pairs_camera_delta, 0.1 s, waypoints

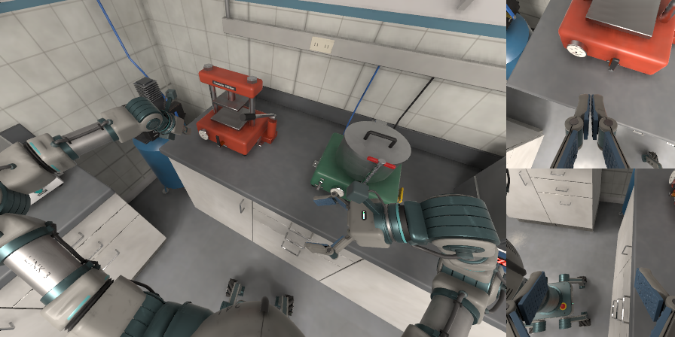R 129 119 411, -72 19 66, 32 -76 57, 96. L -248 -140 697, 14 -1 99, 97 19 -14, 1. Base. Camera 1579, 0 -61 -79

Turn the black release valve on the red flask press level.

R: position x=+0 y=+0 z=+1 rotation rx=+0.0 ry=-0.1 rz=+0.0 | L: position x=+7 y=-4 z=+49 rotation rx=-1.6 ry=-0.9 rz=+2.0 grip=-1 | base forward=+0 left=-1 turn_left=+0.0
